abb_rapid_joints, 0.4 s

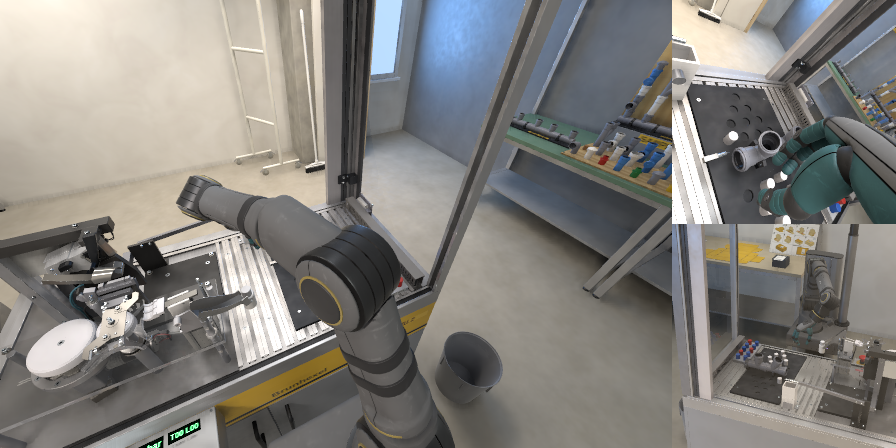R joints -12 20 13 84 -42 78 97, 517 78 167, 0 0 -100, 47 -88 0, 26, tips 12 20 104, 18 58 105, 3 59 105. Torso joints 497. Base. Camera 16 123 619, 69 -33 -65, -43 -90 0
MoveAbsJ [-12.2,19.7,13.1,84.2,-42.4,77.8,96.6], vmax, fine, tool0;
g_MoveTo 26.0;
Set_thumb [12.4,20.0,104.5];
Set_index [18.2,58.2,105.0];
Set_middle [3.4,59.1,105.5];
Set_torso [496.6];
Set_base [0.0,0.0,0.0];

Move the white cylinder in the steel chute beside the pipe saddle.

MoveAbsJ [-19.8,9.6,17.8,97.6,-40.0,82.1,107.2], vmax, fine, tool0;
g_MoveTo 26.1;
Set_thumb [12.5,19.8,104.5];
Set_index [18.1,58.0,105.0];
Set_middle [3.4,59.1,105.4];
